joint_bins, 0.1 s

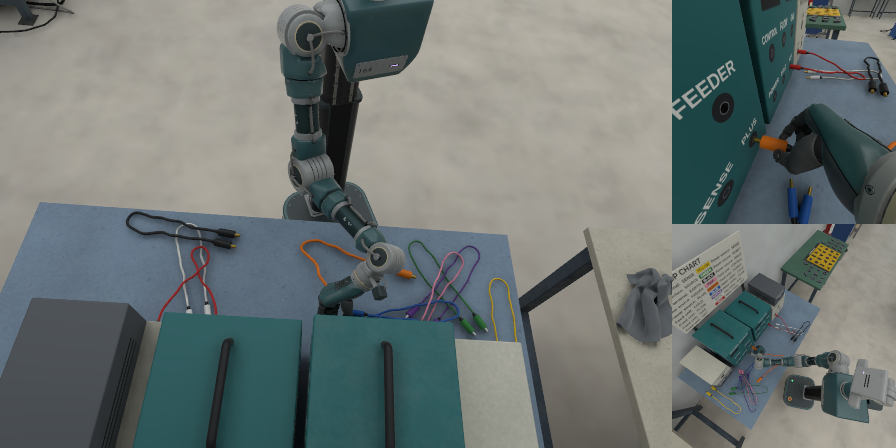R joints 26 5 -18 78 -38 -98 132, 611 -246 60, 53 -21 -82, -37 -93 0, 5, tips 15 33 124, 16 63 125, 7 45 62, -10 43 56, -22 42 51. Torso joints 785. Base. Camera 869 -408 1108, -44 22 -87, 31 95 8

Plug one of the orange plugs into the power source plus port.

129 128 128 126 128 129 128 0 128 128 128 128 128 128 128 128 128 128 128 128 128 128 128 128 128 128 128
